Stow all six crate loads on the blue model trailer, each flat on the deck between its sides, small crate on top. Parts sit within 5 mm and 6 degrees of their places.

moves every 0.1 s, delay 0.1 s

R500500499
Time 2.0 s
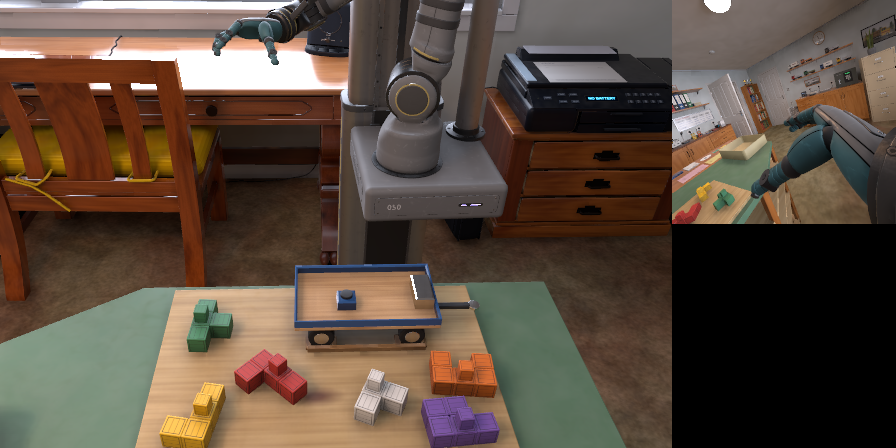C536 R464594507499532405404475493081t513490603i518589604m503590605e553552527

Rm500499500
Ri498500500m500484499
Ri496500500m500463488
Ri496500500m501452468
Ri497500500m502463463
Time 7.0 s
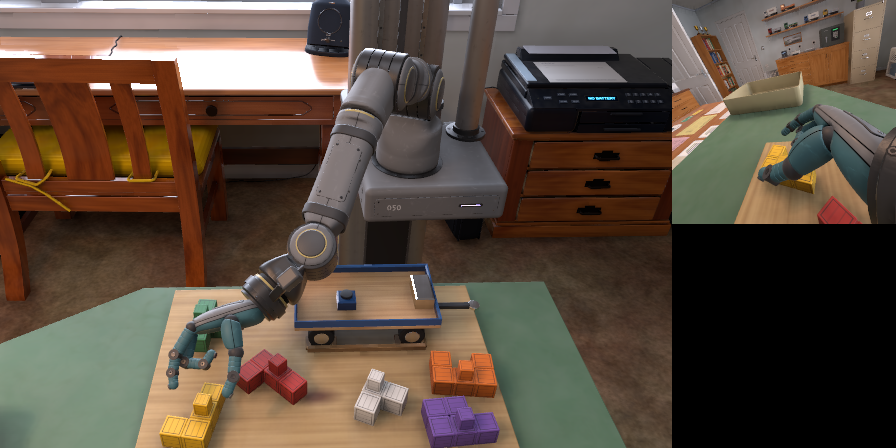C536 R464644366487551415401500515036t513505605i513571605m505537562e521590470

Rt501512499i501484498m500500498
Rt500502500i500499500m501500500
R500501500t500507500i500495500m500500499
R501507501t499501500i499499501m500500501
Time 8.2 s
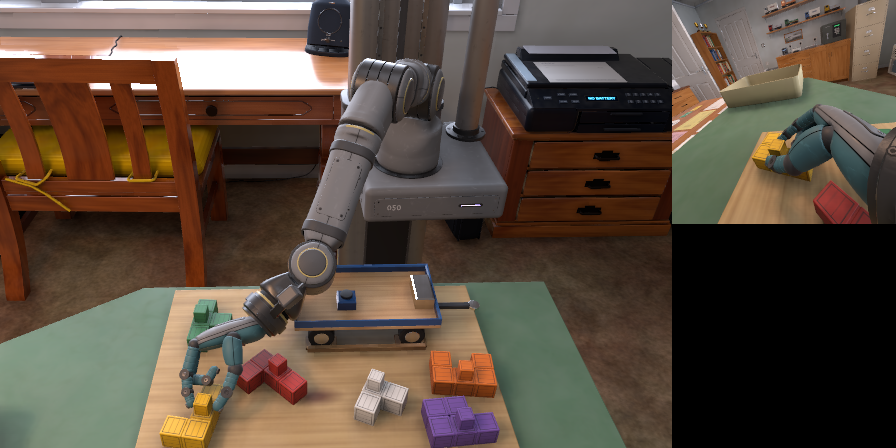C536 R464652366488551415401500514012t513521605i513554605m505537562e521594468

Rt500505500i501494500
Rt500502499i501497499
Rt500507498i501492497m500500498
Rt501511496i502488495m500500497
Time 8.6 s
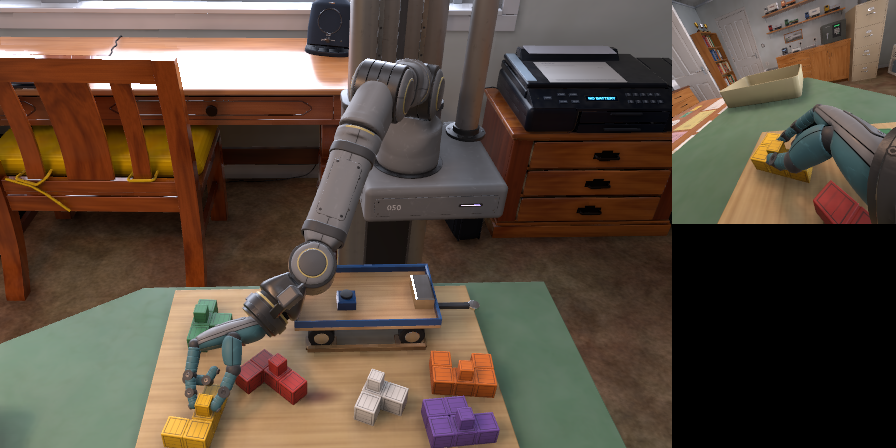C536 R464652366488551415401500514008t513523605i513551606m505537562e521594468

Rt501512496
Rt501513497i502488496m500500497
Rt501513497m500500497
hold
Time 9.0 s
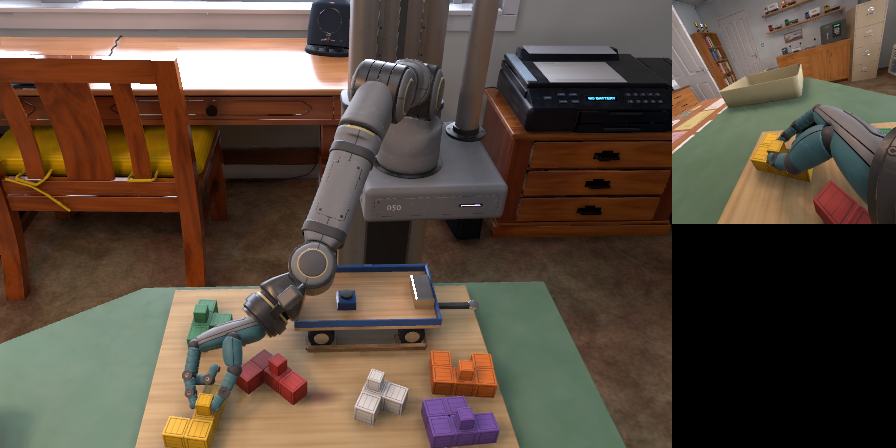C536 R464652366488552415401500514006t513524604i514550605m505537559e521594468

Rm499497499
Rm499497499
hold
Rm500498500
hold
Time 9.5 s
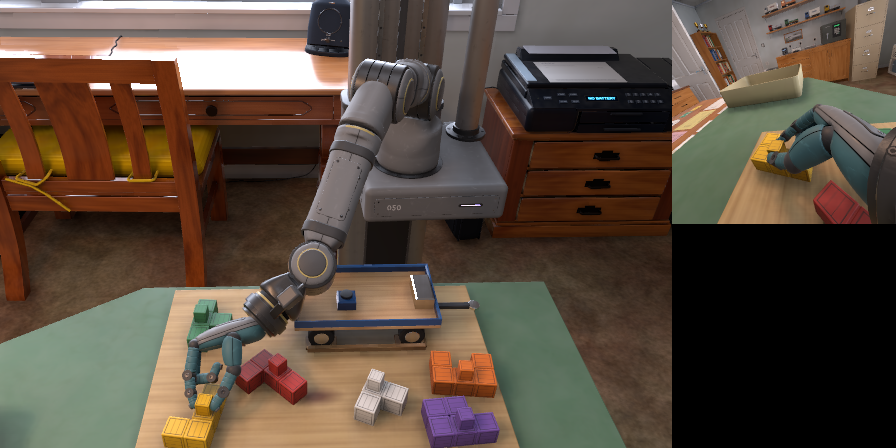C536 R464652366488551415401500514004t513525604i514550606m505533557e521594468

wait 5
R500494500
R501487501
R506476506
R514467513500499500500
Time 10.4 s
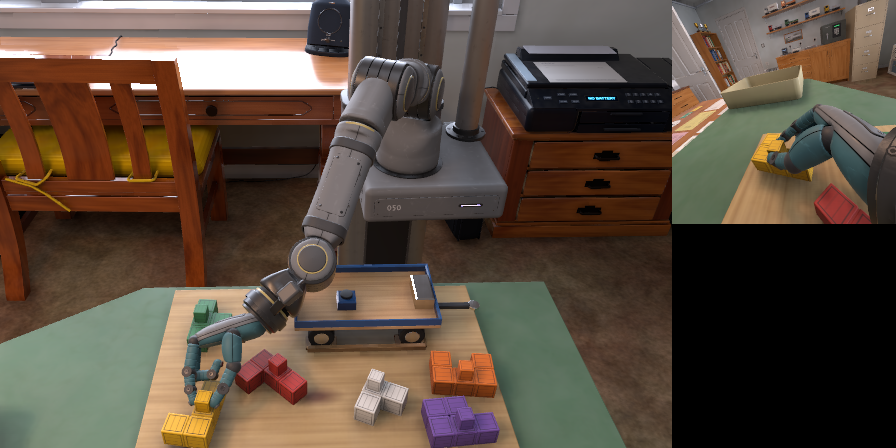C536 R464650367488551415401501514004t513525604i514550606m505533557e521593469

R526464522500497500500
R536466531501496500500
R543473537501495500500
R546479541500495500500
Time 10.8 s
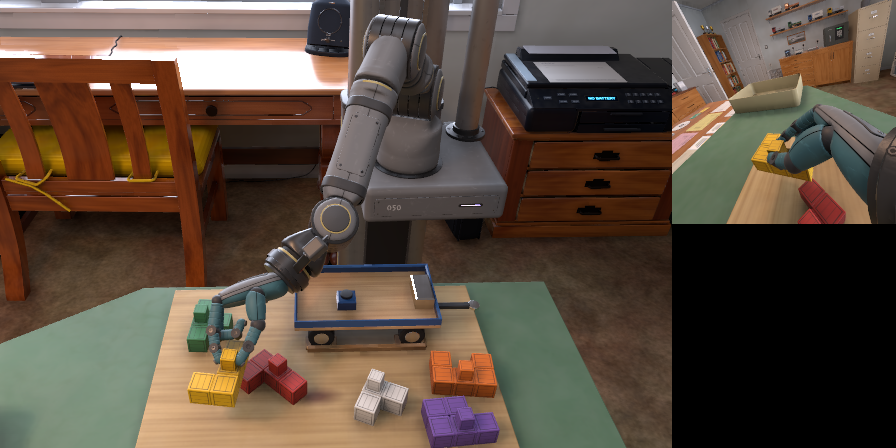C536 R474638375491552415401500511004t513525604i514550606m505533557e526579475

R548485542500495500500
R548489542500495500500
R549492542501495500500
R548495543501495500500
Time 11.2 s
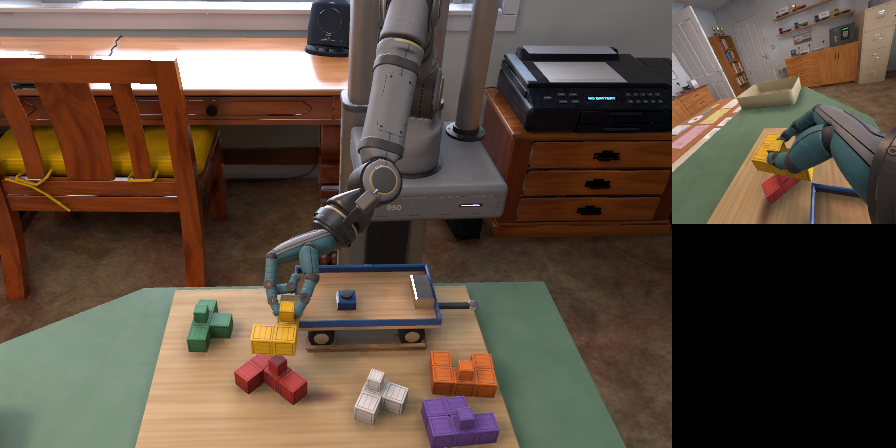C536 R490632389496551414400500505004t513525604i514550606m505533557e532564488

R549497543501495500500
R547500542500495500500
R541503535500495499500
R531505527
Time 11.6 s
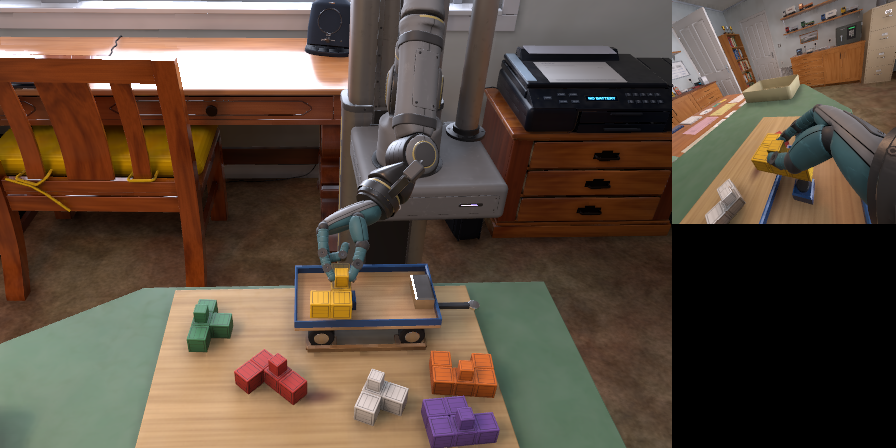C536 R507631404501552414400500499004t513525604i514550606m505533557e538556501

R520506516
R511506509501499500500
hold
R501502501
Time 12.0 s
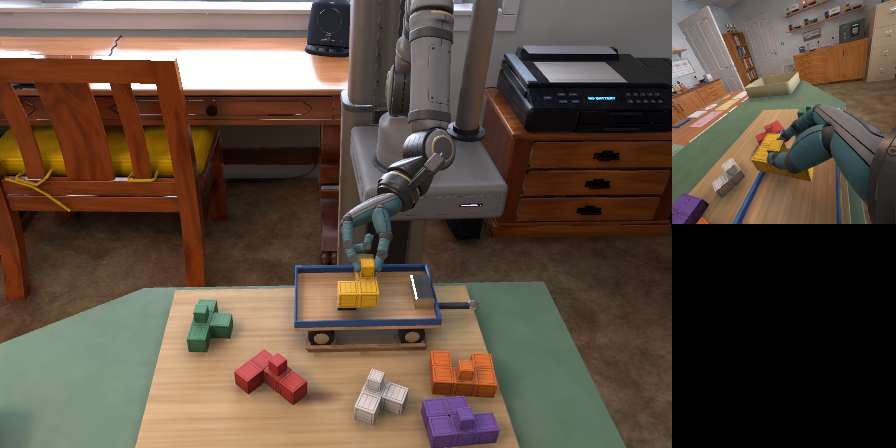C536 R515633410503552415400500496004t513525604i514550606m505533557e540555506

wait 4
R499500499
hold
hold
R500500499
hold
hold
R500500499498500499500
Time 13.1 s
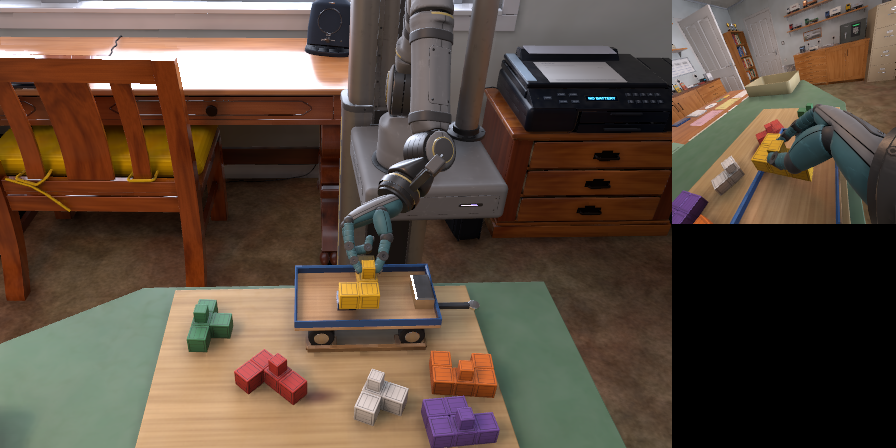C536 R515634410503552415400500496004t513525604i514550606m505533557e540555506

R500501499496501499500
R500502499496501499500
R500503499
R500505500
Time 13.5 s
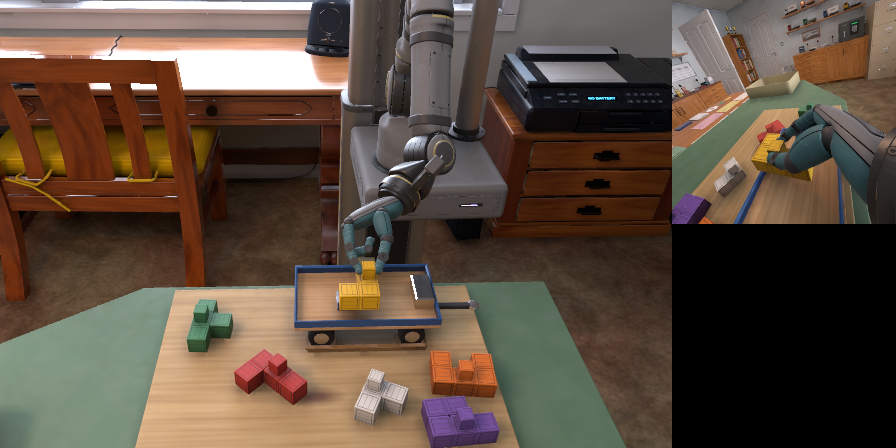C536 R515634410503549413400501497004t513525604i514550606m505533557e540555505

R500507500
R500508500
R500508499
R500509499
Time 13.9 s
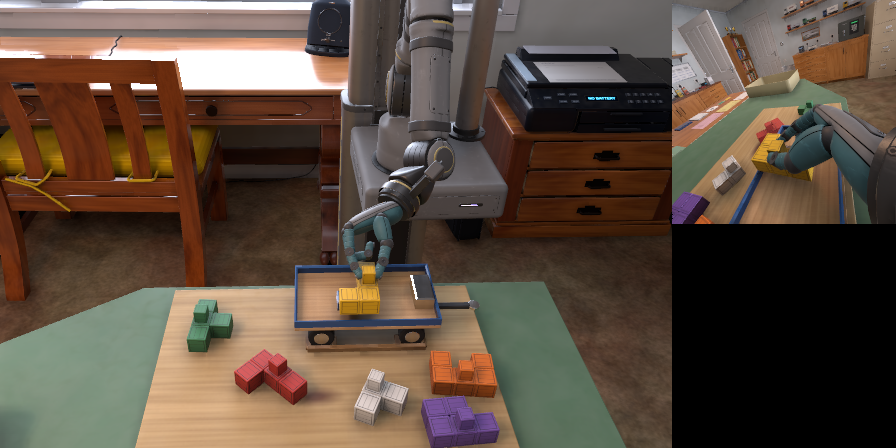C536 R515636410503549413400501497004t513525604i514550606m505533557e540556503

R499510500
R499509500
R499507499
R500505499
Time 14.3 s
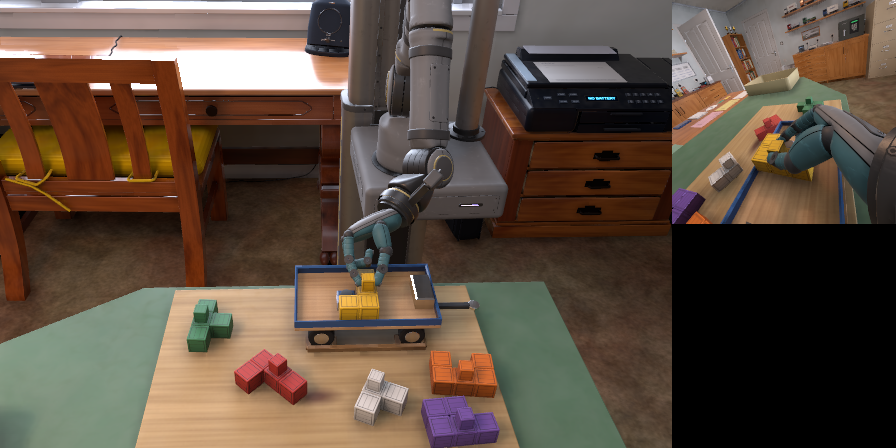C536 R515640410503549413400501497004t513525604i514550606m505533557e540557500

hold
hold
hold
Rt501509498i501491497m500499501
R499499500t500503499i500497499
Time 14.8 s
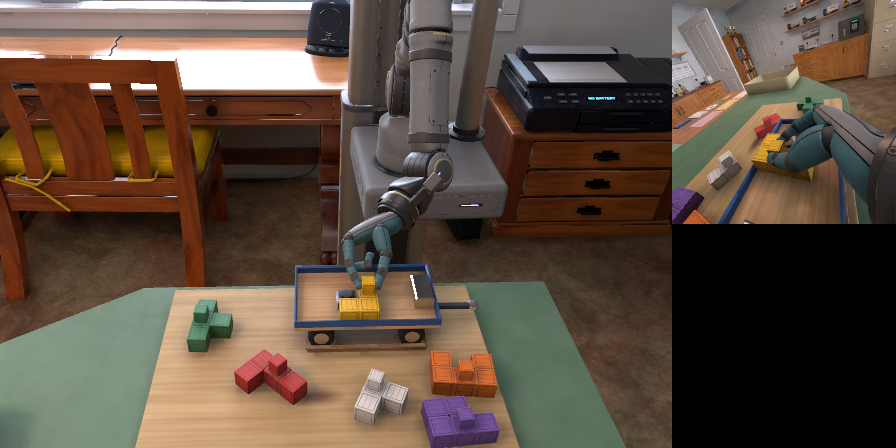C536 R515641410503549413400501497004t513525604i514550606m505533557e539557499

Rt500499500i500501500m500500499
R499498499t500499500i500501500m500501499
R500495499t500498500i500502500
R501491498t500498500i500502500
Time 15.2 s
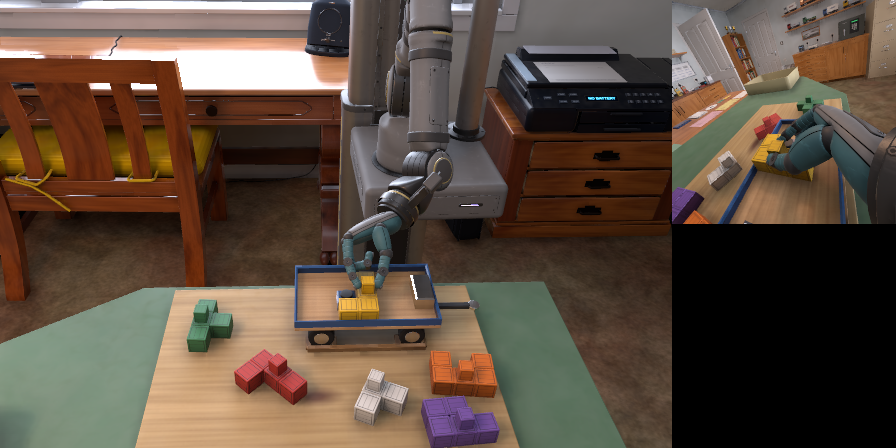C536 R515640410503549413400501497007t513523605i513552606m505533557e539557499

R506488489501499500500t500495500i500507500m500501501
R513487478503499500500t500490500i500512500m500502503
R521491464505498500500t500489500i499513500m500501502
R528497455507497501500t500493500m500502504
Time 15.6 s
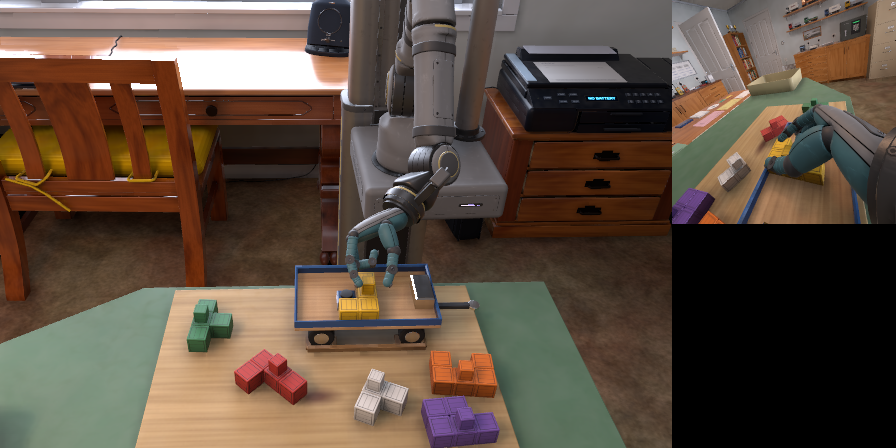C536 R518636405504550414400501497018t513516605i513561606m505534559e540557500

R530502450507497501500
R531505448507497501500t500499500
R531507449507497500500m500501501
R531509449507497501500
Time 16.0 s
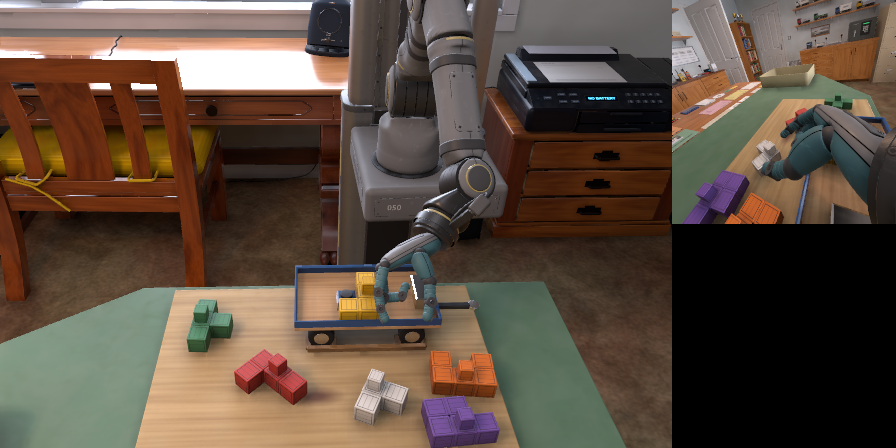C536 R528637388506558419400500493027t512511605i513567606m505536562e542562491

R531510449507496501500
R529511451506497501500
R525511459505497501500
R519510469504498501500
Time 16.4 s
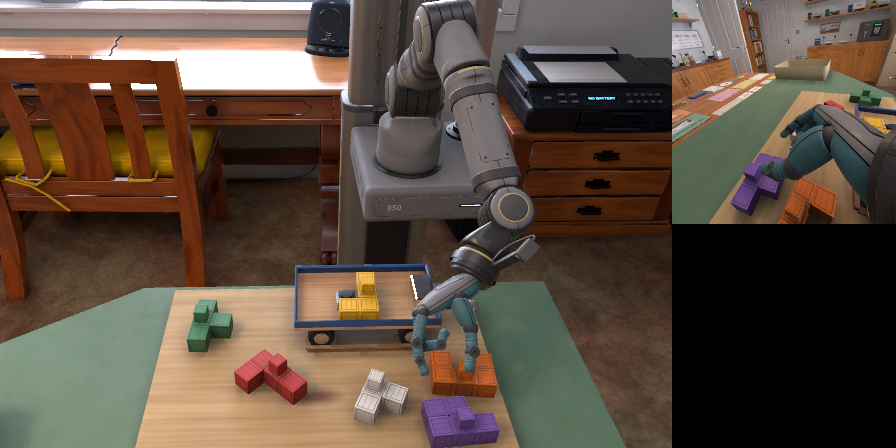C536 R539641370508565424401500490028t512511605i513567606m505536562e545573478

R511508481
R506506489501499500500
hold
hold
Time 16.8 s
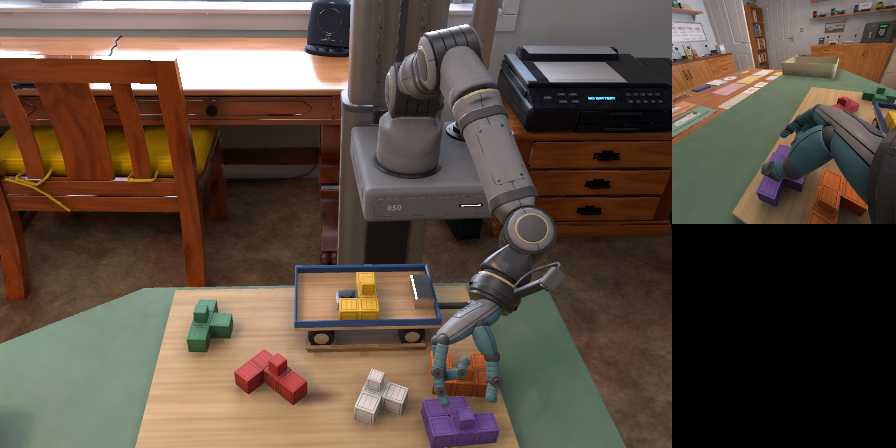C536 R543644363509567426401500488028t512511605i513567606m505536562e546581471

hold
R499500500
hold
R499501500t500503500i500497500
R499506500t500505500i500494500
R499513500t500505500
R499517500t500505500i500493500
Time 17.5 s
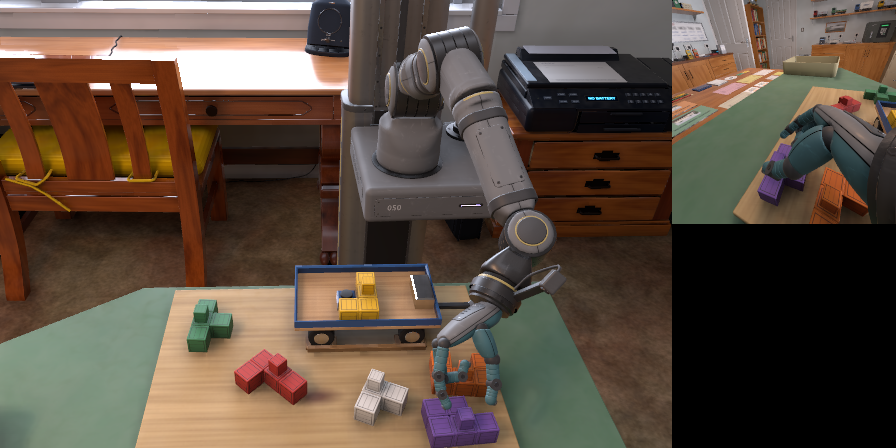C536 R543645363509567426401500488025t512513605i513565606m505536562e546582471

R499517500t500504500i500493500
R500513501t500504500i500493500
R500508500t500504500i500493500
Rt500505500i500493500
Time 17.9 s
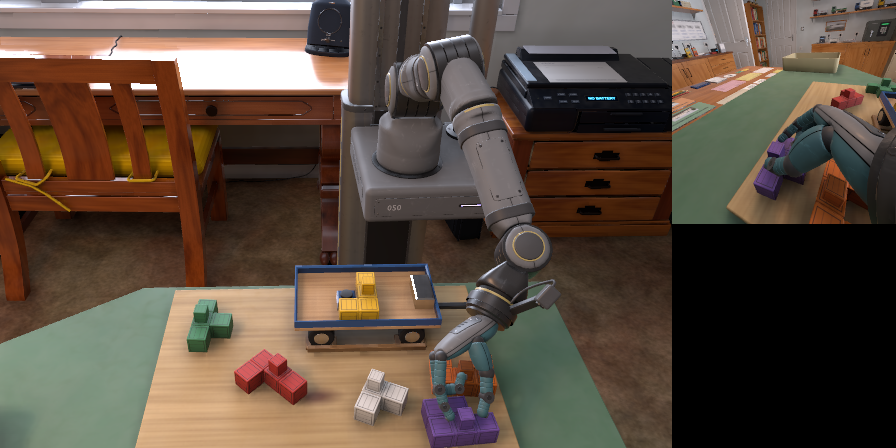C536 R543651363509567426401500488016t513518605i513557606m505536562e547585469

R499501500t500505500i501492500
Rt500505500i500495500
Rt500505500i500499499
Rt500504499i501493498
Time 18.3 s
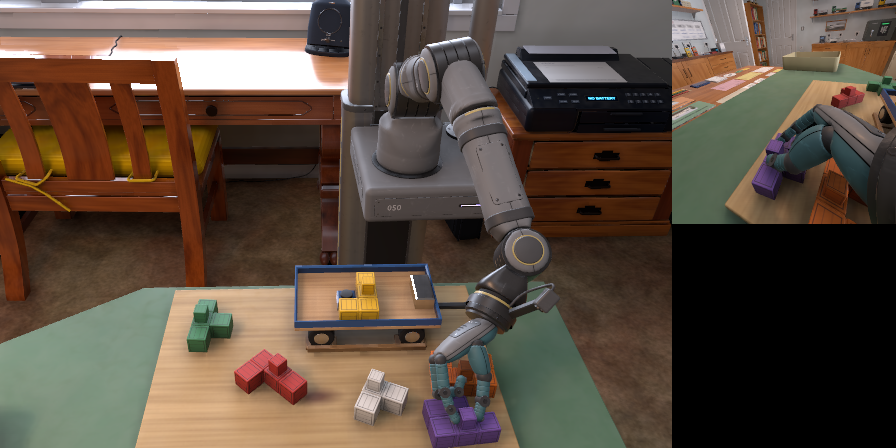C536 R543652363509567426401500488008t513523605i513551607m505536562e547585469

Rt501508497i502489496m500500498
Rt501512496i503484495
Rm501500497
Rt501513496m501500497
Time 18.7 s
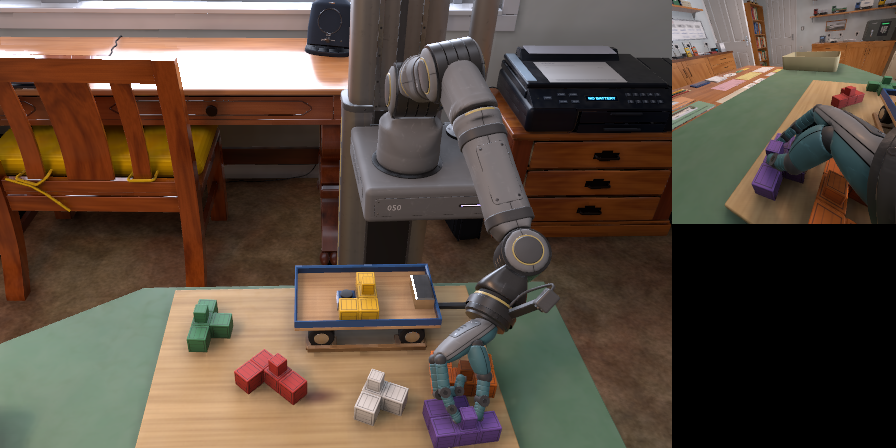C536 R543652363509567426401500488007t513523604i514549606m505536561e547585469

hold
Rm500500497
hold
hold
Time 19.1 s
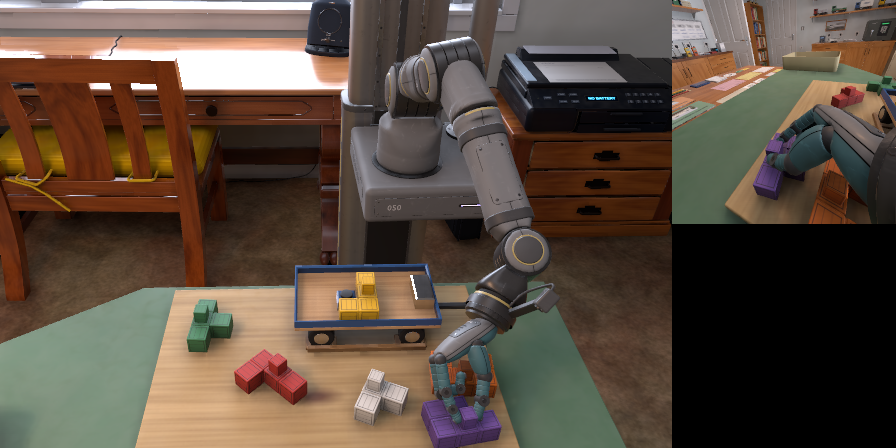C536 R543652363509567426401500488006t513523604i515549606m506536557e547585469

R500499501t502512497m500500497
hold
hold
hold
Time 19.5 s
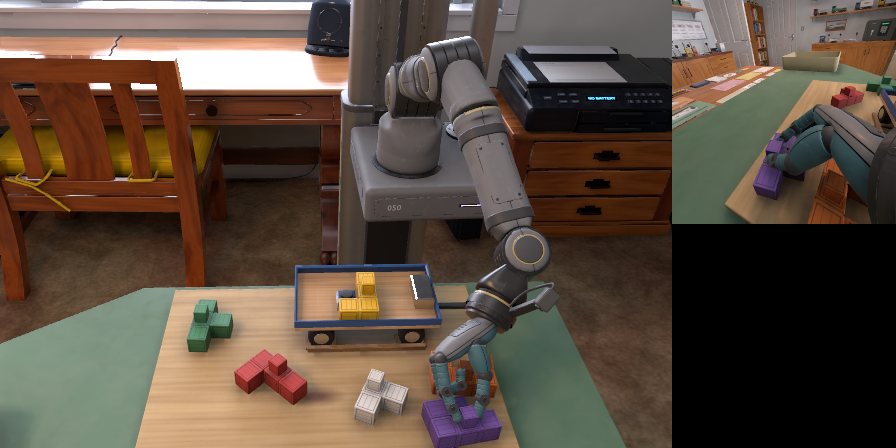C536 R543652363509567426401500488007t513523604i515548606m506536554e547585469

Rt502513497m499498501
hold
hold
Rm500499501
Rm500499501
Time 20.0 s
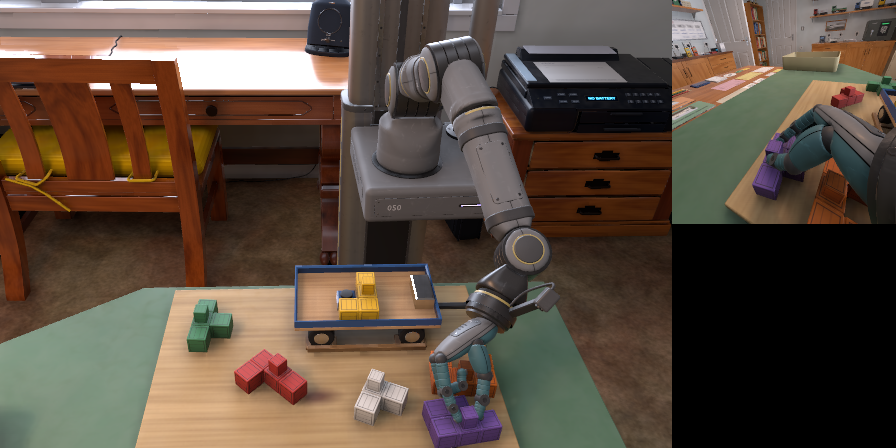C536 R543652363509567426401500488006t513523604i515548606m505535555e547585469

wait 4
R499494500
R498486501500499500500
R493473505500495500500
R487463511500489500500
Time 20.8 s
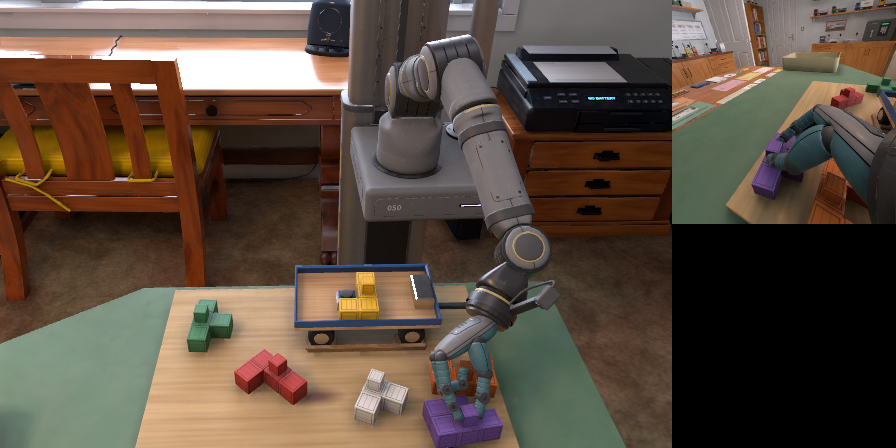C536 R543650363509567426401500488005t513523604i515548606m505534556e547584470

R476457521500481500500
R467457529500473500500
R461461534500468500500
R461468536500467500500
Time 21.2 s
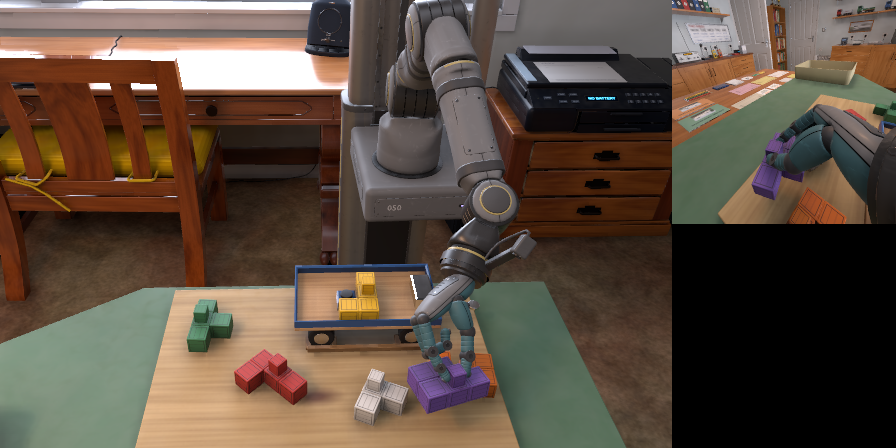C536 R537636369524567429405500468005t513523605i515548606m505534556e540570481

R465479533502470500500
R470487529503474500500
R473489525502476500500
R470487526501474500500
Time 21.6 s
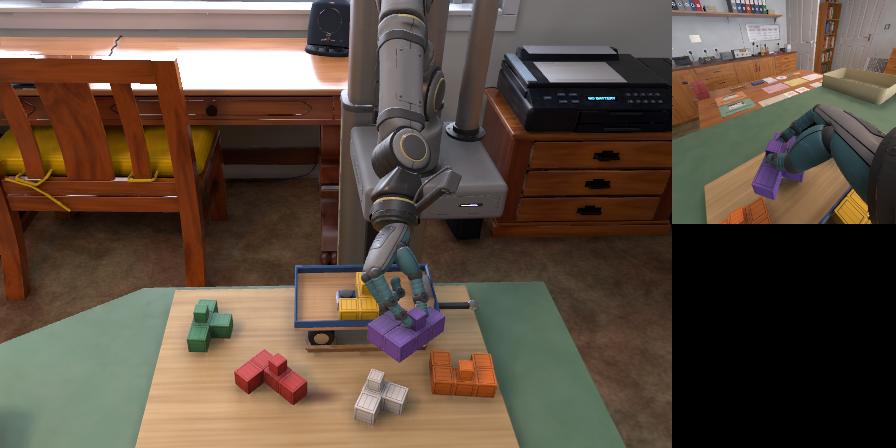C536 R526628381547568443423500436005t513523605i515548606m505534556e527561495

R465485529500470500500
R461486532499467500500
R460490533499465499500
R460499533499465499500
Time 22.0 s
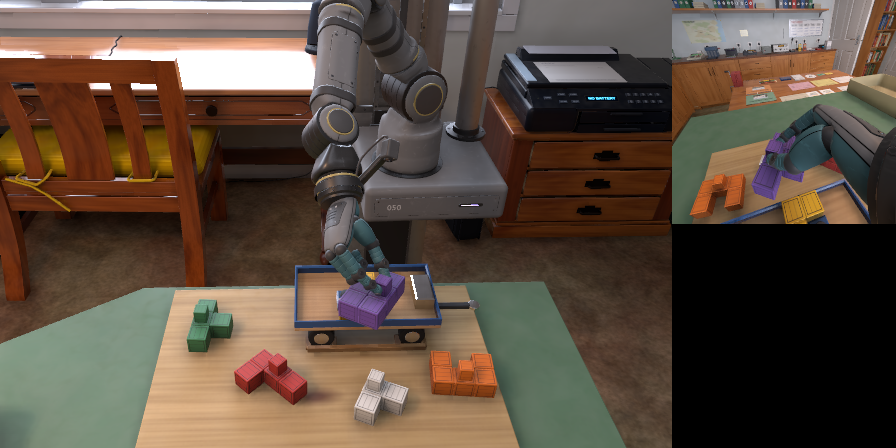C536 R515624392563569463449501414005t513523605i515548606m505534556e509565505

R460509533500466500500
R467518527500472500500
R476524519500480500500
R488523510500489500500
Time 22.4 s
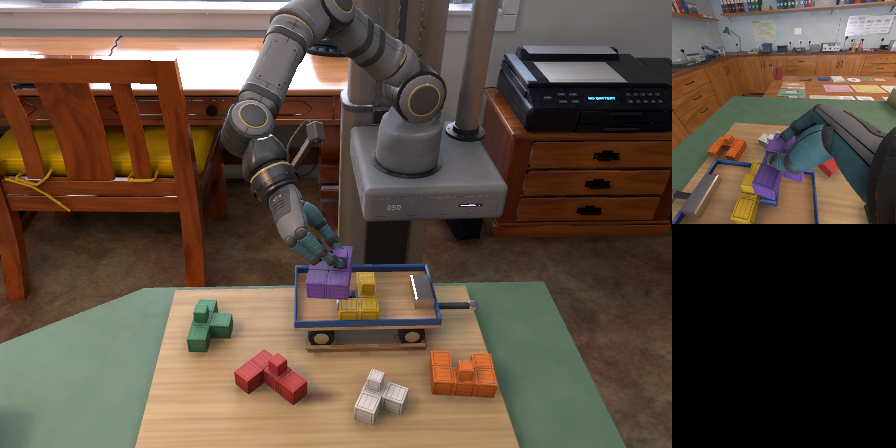C536 R502626405572569491487501401005t513523605i515548606m505534556e496575506

R495517504500495500500
hold
R500503500
hold
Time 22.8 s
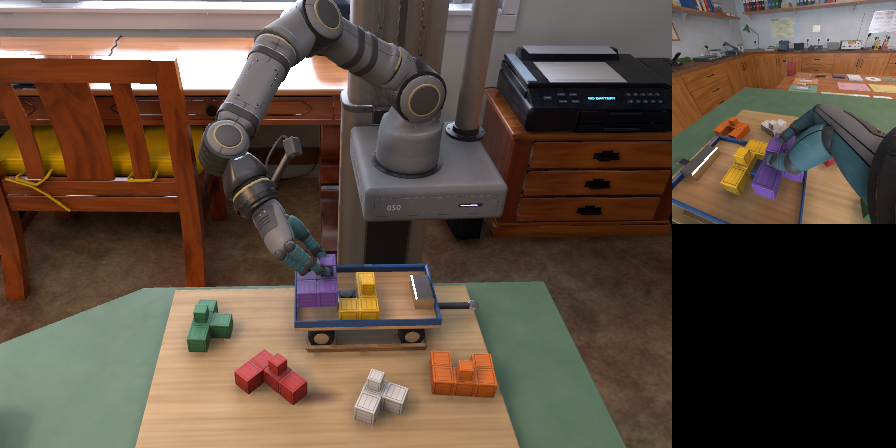C536 R499632408573569498497501400005t513523605i515548606m505534556e492580504

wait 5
R501500499
hold
hold
hold
R501500500500499502500
R501501500500499504500
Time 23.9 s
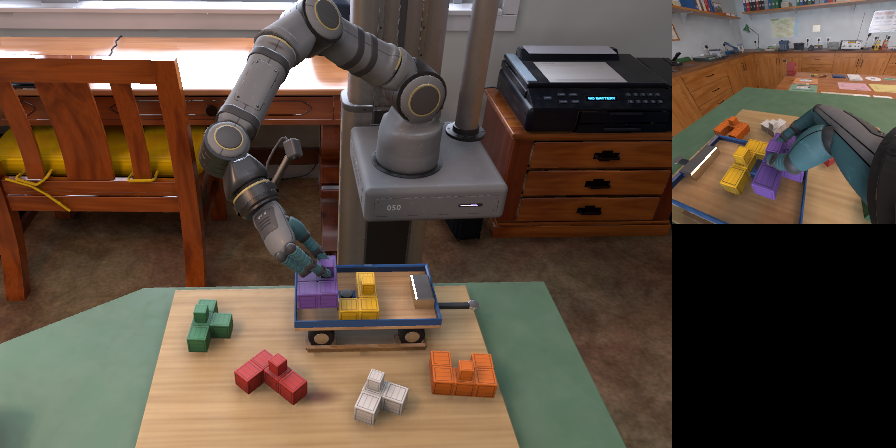C536 R500633407573569498497501400005t513523605i515548606m505534556e492580504

R501504500
R501507500
R500511499
R500513499
